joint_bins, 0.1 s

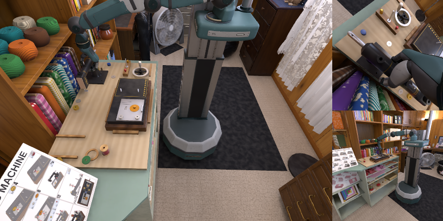R joints 78 85 25 70 -168, 190 -706 993, 0 -60 -80, 0 80 -60, 27, tips 15 24 124, 21 65 125, 5 67 125. Torso joints 838. Base. Camera 1044 -268 1606, -66 1 -75, -1 100 2

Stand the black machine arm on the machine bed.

128 128 128 128 128 53 128 129 128 128 127 128 128 127 128 128 128 128 128
